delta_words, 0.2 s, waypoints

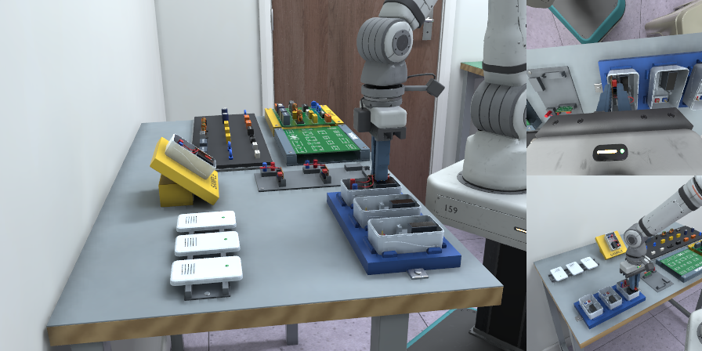R 194 316 870, 1 100 0, 10 0 -99, 10. Camera 1200, -1 34 94, 100 3 0

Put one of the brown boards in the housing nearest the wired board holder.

R down 2 close 3
